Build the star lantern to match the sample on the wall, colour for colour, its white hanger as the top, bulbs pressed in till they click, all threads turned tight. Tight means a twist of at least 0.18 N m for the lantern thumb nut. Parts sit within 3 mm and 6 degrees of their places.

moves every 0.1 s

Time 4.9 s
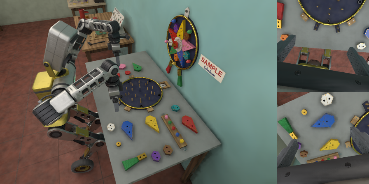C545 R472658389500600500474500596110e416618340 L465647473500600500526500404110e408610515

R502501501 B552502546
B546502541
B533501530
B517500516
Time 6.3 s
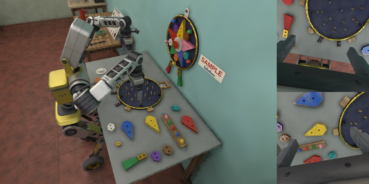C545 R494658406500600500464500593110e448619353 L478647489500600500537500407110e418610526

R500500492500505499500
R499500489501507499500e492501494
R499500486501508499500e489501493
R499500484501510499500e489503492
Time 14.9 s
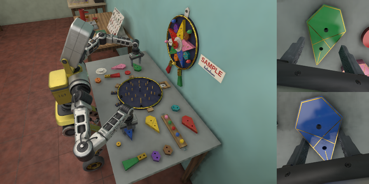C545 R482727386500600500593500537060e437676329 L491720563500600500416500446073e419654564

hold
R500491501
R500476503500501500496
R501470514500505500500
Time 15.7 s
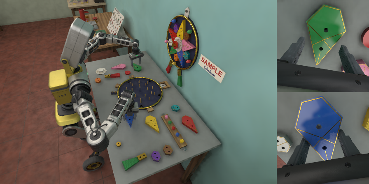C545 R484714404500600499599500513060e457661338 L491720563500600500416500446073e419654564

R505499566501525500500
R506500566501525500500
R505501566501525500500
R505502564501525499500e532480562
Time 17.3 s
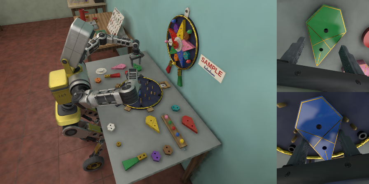C545 R488718456499600500585501447060e487643387 L491721563499600500415499447073e420655564

R500505500 L500504500
R500505500 L500504500
R500506500 L500505500
R500506500 L500505500
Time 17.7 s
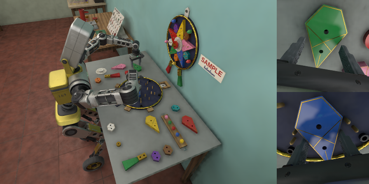C545 R488720457499600500585501448060e487644387 L491723563499600500415499447073e420655564

R500506500 L500505500
R500505500 L500505500
R500505500500500499500 L500505500e500498499
R500505500 L500504500
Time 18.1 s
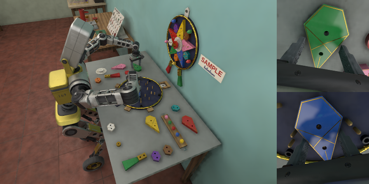C545 R488723457500600500585500448060e487645388 L491725563499600500415499447073e420656563

R500505500 L500504500
R501506500 L500505500
R501506500 L500504500
R500505500
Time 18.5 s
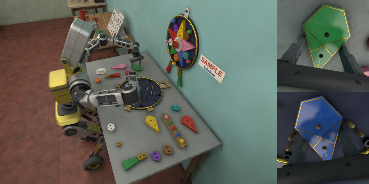C545 R488725457500600500585500447060e488646388 L491727563499600500415499447073e420656563

R500504499
hold
hold
R500500500
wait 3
R500500500500500500514 L500500500500500500483
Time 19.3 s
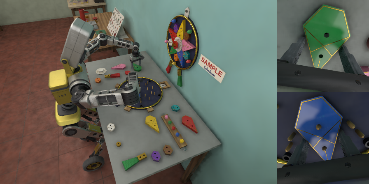C545 R488726457500600500585500447060e488647388 L491727563499600500415499447067e420656563

hold
hold
hold
R500494500 L500494500500500500495
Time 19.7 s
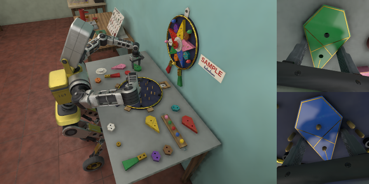C545 R488725457500600500585500447074e488647388 L491727563499600500415499447060e420656563

R500479500 L499480500501500499500
R501470496499499500500 L499470497501499499500
R505475490500495500500 L498472488500497500500
R513486479500489501500 L496481474500493500500
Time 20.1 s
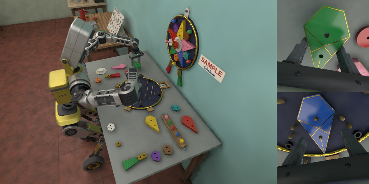C545 R490715454500600500588500452074e486643385 L490716560500600501417501444060e419652564

R521494464500482501500 L493489456500488500500e498485497
R527498453500476500500 L490495442500485500500e503484493
R531500448500473500500 L489498435499483501500e507486490
R532500446500472500500 L488500434499482500500e511488487
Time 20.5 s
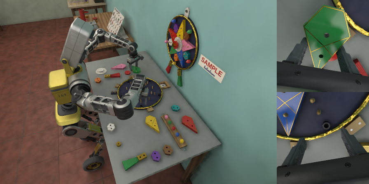C545 R502714433499600501599501486074e481647367 L486714534500600501433501426060e419646561

R532500446499471500500 L488501433499481500500e515489483
R532501446499471500500 L488501433499481500500e519489478
R532501446499471500500 L489500433499482500500e521488473
R530504448500472500500 L488502434500482500500e523490469
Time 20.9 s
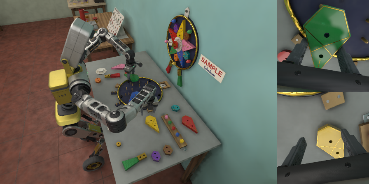C545 R516714410499600500596501529074e473653354 L481714505500600501455501411060e427640552

R526509455500476500500 L489505436500482500500e523492466
R520512467499482499500 L490507444499484500500e521495467
R511511482499490499500 L493507461499489500500e514498476
R505507493500496500500 L496505477499494500500e509500485
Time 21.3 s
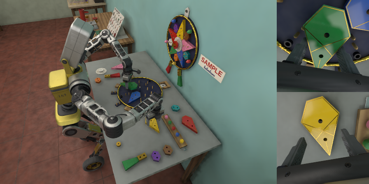C545 R523719397500600500587501549074e470657349 L477717484500600501474501404060e436638538

L498502491499497500500
R500501500 L500500498
hold
hold
L501501500
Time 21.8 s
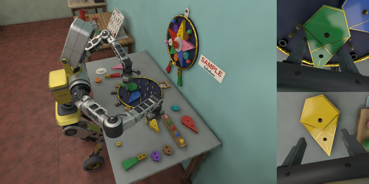C545 R523720397499600500587501549074e470657349 L477717483500600500475500403060e436638537

R500501502500499499500 L502502500
R500503502 L502503500
R500505501 L501504501
R500505500 L500505501
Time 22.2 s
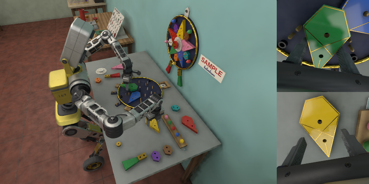C545 R523721398500600500587500550074e470657349 L478719483500600500475500403060e437638537

R500505500 L500505500
R499505500 L500505500
R499505500 L500505500
R500505500 L500505500
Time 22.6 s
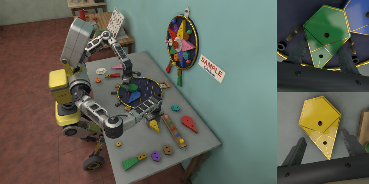C545 R523723398500600500586500550074e470658349 L478721483500600500475500403060e438640537

R500506500 L500505500
R500506500 L500505500
R500505500 L500504500
R501505500 L500504500
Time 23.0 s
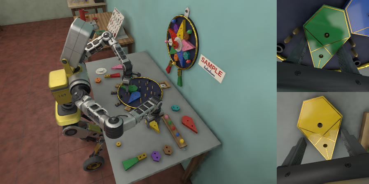C545 R523725398500600500587500550074e471658349 L478723483500600500475500403060e438641537

R500505500 L500505500
R500504500 L500505500
L500505500
R500501500 L500504500
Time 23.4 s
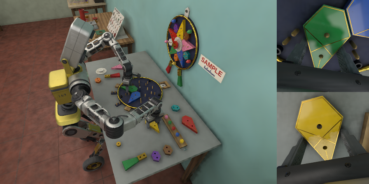C545 R523727398500600500587500550074e471659349 L478725483500600500475500403060e439642537

hold
hold
R500500500500500500483 L500502500500500500510
L500502500500500500509
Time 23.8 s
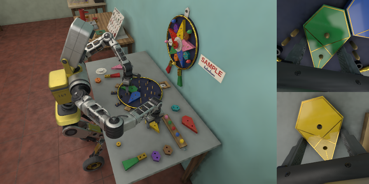C545 R523727398500600500587500550068e471659349 L478726483500600500475500403070e439642537

hold
hold
R500499500 L500498500
R500486500500500500496 L500487500
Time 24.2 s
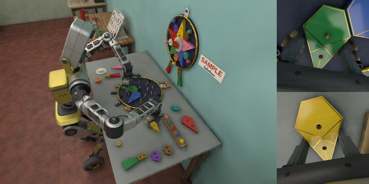C545 R523726398500600500587500550060e471659349 L478725483500600500475500403069e439642537

R500470500 L500474500e493485500
R500465506500497500500 L496473503
R500469513500494500500e505487508 L491481507500498501500
R501476527500488500500e511486515 L484490515501495502500
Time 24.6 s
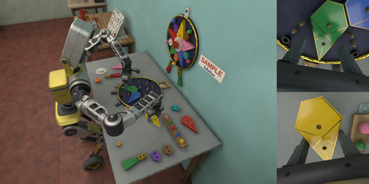C545 R523713402501600500583500556060e471655350 L475715485499600500477500403069e435637539

R500482539500482500500e517485524 L476496522501493503500
R500488547500478500500 L470499526500491503500
R500493550500477500500 L468500528500491503500
R500497550500477500500 L469500528501491503500
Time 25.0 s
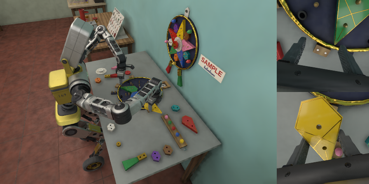C545 R523708422500600499560500580060e479650362 L462715496495600500490500401069e426634549

R501499550500477500500 L469500528501491503500
R500500550501477500500 L468500528500491504500e471497523
R500500551501477500500 L468500528500491504500
R500500550500477500500 L468500527500491503500
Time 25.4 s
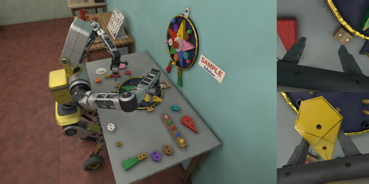C545 R523708444500600500529500596060e486648379 L448715508491600500504500400069e413633559

R500500550500476500500 L468500528500491503500
R500500551501476500500e507500545 L468500528500491504500e462513524
R500500550501477499500 L469501527500491504500e461520524
R501500550500477499500 L473506524500492503500e465526521
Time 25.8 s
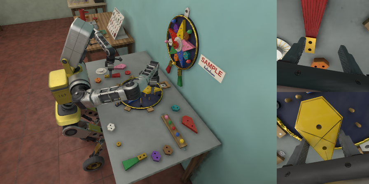C545 R523708466500600500494500600060e490649399 L434715520487599497518500402069e396639570

R501500550500477500500 L477511519500494502500e470527517
R500504544500480500500 L485512513500496502500e482521510
R500508537501483499500 L492509506e492512505
R501514524501489499500 L498505502e498504502
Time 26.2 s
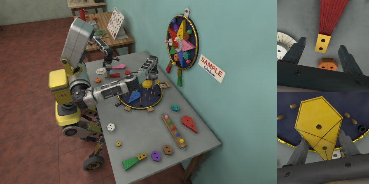C545 R523710484500600500466500594060e488652419 L429720525485599496522500403069e387648575

R501519511500495500500 Le500502501
R500517503500498500500
R500513500
hold
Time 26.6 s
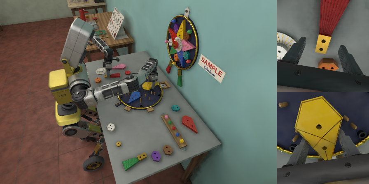C545 R523717486500600500463500593060e488656423 L429720525485599497522500403069e387648575

R500502499
hold
hold
R500500500 L499501500500499500469
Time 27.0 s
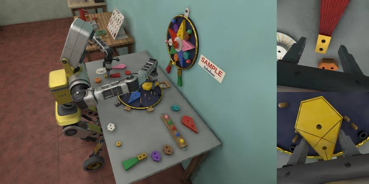C545 R523717486500600500463500593060e488657422 L429720525485599497522500403069e387648575

R499502501500499500500 L499502499
R499503501 L499503498
R499504501 L500505499
R500505500 L500505500
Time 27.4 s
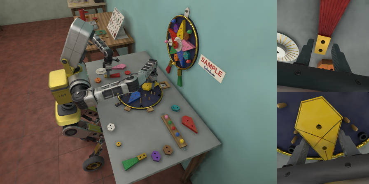C545 R522719486500600500462500593060e488657423 L429722525485599496523500403038e387649575

R500505500 L500505500
R500505500 L500505500
R500505500 L500506500
R500505500 L500506500
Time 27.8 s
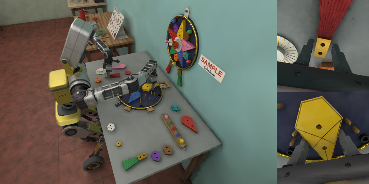C545 R522721486500600500462500593060e488658423 L429724525485599496523500403038e388650576

R500505500 L500505500
R500505500 L500504500
R500505500
R500505500
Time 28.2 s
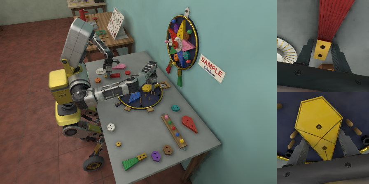C545 R522723486500600500462500593060e488659423 L429725525484599496523500403038e389650576

R500505500
R500505500
R500505500
R500504500
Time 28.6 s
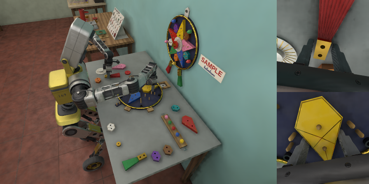C545 R523725486500600500462500593060e488661423 L429725525485599496523500403038e388650576

R500502500
hold
hold
R500501500500500500510 L500500500500500500485
hold
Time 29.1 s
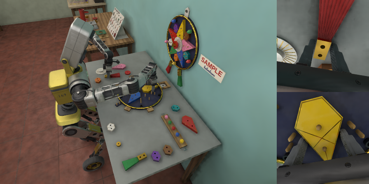C545 R523726486500600500462500593070e488661423 L429725525485599496523500403026e388650576

hold
hold
R500494500 L500494500
R500481500 L500480500
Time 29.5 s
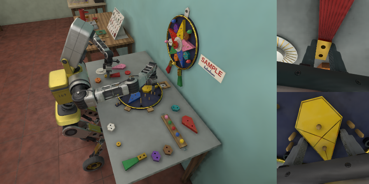C545 R523724486500600500462500593070e488661423 L429723525485599496523500403025e388650576

R501472497500501500500 L500471499500503500500
R502475492500505500500 L501473495500510500500
R505485484500510500500 L504481490500520500500e513485493
R509494472500517500500 L506490483500533500500e526483489
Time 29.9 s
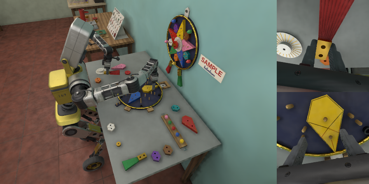C545 R524715481501600500473500596070e489655419 L430713522485599500501500400025e389645574

R512498462500522500500 L507495478500543500500e534485486
R513500458500525500500 L508499475500549500500e539490483
R513500457500526500500 L509500474500551500500e539491481
R513500456500526501500 L509500474500551500500e536493480
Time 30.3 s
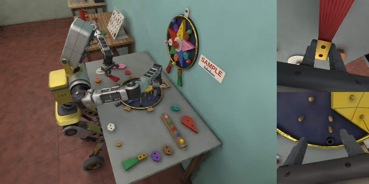C545 R530715463501600500510500599070e491653404 L433712511488599511433500425025e405640567

R513500457500526501500 L509500474500551500500e533495479
R513500457500526500500 L510500473500551500500e531497479
R513500457500526500500 L510500473500552500500e529499478
R513500457500526500500 L510500473500552500500e525500480
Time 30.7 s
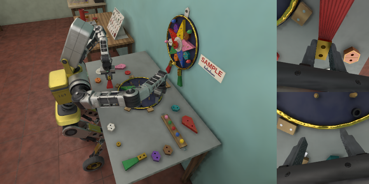C545 R536715444500600501548499588070e490653390 L438712499500599517400500494025e419638558

R513500457499526500500 L510500472499551500500e522501481
R513500457499526500500 L510500471499551500500e520503482
R513500457500526500500 L510501471500551500500e519504483
R513500456500525500500 L510502471500551500500e517506484
